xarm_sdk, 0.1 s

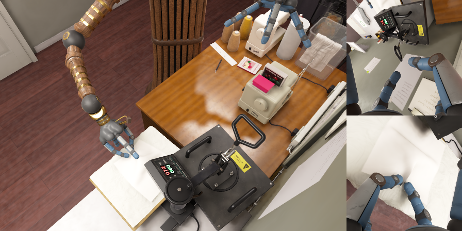R 852 -306 1024, 54 47 -70, 64 -77 -2, 8, tips 0 -18 180, 146 0 158, 2 10 180, -146 0 158. L 650 255 1501, 67 -32 -67, -60 29 -74, 32, tips 0 26 179, 146 0 157, 0 -26 179, -144 0 160. Camera 1351 -124 2146, -52 3 -85, 7 100 0
right.set_servo_cartesian([851.6, -306.3, 1024.4, -178.0, -45.5, 38.3])
right.set_gripper_position(37)
right.move_thumb(0.0, -17.8, 179.7)
right.move_index(146.0, 0.0, 157.7)
right.move_middle(1.8, 10.3, 180.2)
right.move_ring(-146.0, 0.0, 157.5)
left.set_servo_cartesian([650.2, 254.9, 1501.1, -131.9, 0.1, -115.3])
left.set_gripper_position(140)
left.move_thumb(0.0, 26.0, 178.6)
left.move_index(146.3, 0.0, 157.3)
left.move_middle(-0.1, -25.7, 178.8)
left.move_ring(-143.7, 0.0, 159.7)

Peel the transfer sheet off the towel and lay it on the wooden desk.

right.set_servo_cartesian([850.6, -306.4, 1019.0, -178.3, -45.0, 38.5])
right.set_gripper_position(0)
right.move_thumb(0.0, -14.9, 178.8)
right.move_index(146.2, 0.0, 157.4)
right.move_middle(0.0, 2.6, 179.5)
right.move_ring(-145.3, 0.0, 157.6)
left.set_servo_cartesian([650.2, 254.7, 1501.1, -132.0, 0.2, -115.3])
left.set_gripper_position(141)
left.move_thumb(0.0, 26.6, 178.6)
left.move_index(145.8, 0.0, 157.8)
left.move_middle(-0.1, -25.6, 178.8)
left.move_ring(-146.6, 0.0, 156.8)
